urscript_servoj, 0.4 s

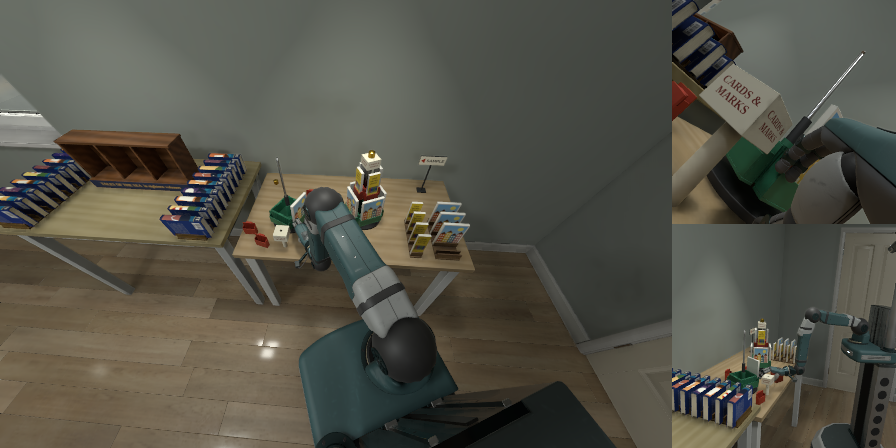R joints -9 73 104 -80 1, 669 111 56, 71 12 -69, 69 9 72, 48, tips 15 15 125, 21 78 126, 5 78 126. Torso joints 646. Base. Head -19 50. Camera 13 149 873, 60 -21 -77, -32 -95 0
servoj([-0.1548, 1.2779, 1.8120, -1.3994, 0.0159])
rq_move(126)
set_thumb([0.015, 0.015, 0.125])
set_index([0.021, 0.078, 0.126])
set_middle([0.005, 0.078, 0.126])
set_torso([0.646])
set_base([0.000, 0.000, 0.0000])
set_head([-0.3272, 0.8784])

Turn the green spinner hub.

servoj([-0.0917, 1.1903, 1.8412, -1.1998, 0.1328])
rq_move(125)
set_middle([0.005, 0.079, 0.126])
set_base([0.000, 0.000, 0.0002])
set_head([-0.3283, 0.8784])
